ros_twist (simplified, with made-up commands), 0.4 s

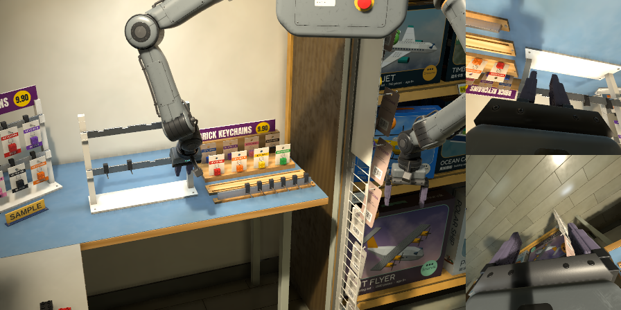R 50 -240 100, 0 0 -100, 0 100 0, 94. L 89 481 138, 49 27 -83, -47 88 1, 28. Base. Camera -1506 30 992, 89 16 -44, 17 -99 -1

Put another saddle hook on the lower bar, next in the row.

right_twist: {linear: {x: 0.000, y: 0.000, z: 0.000}, angular: {x: 0.00, y: 0.00, z: 0.00}}
right_gripper: {position: 0.094}
left_twist: {linear: {x: 0.088, y: -0.215, z: -0.060}, angular: {x: -0.01, y: -0.02, z: 0.00}}
left_gripper: {position: 0.028}
cmd_vel: {linear: {x: 0.000, y: 0.000}, angular: {z: 0.000}}
